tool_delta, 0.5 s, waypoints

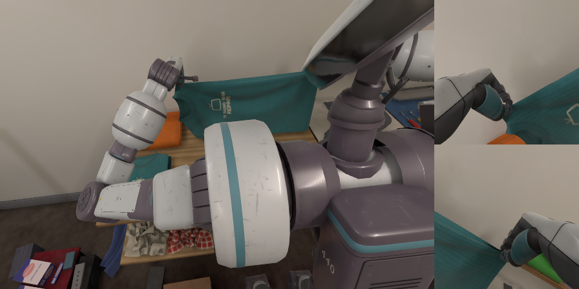R 417 483 939, -4 88 48, -9 -48 87, 0, tips 22 43 154, 30 63 155, 5 62 154. L -192 483 883, -4 88 48, 7 48 -88, 0, tips 22 -47 154, 30 -65 156, 4 -59 153. Base. Camera 1660, -5 71 71, 100 6 0

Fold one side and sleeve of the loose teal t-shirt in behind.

R505437511502501500500t505542481i498472486m501488493 L496563511498500501500t505460481i498529486m503511494 B500500500
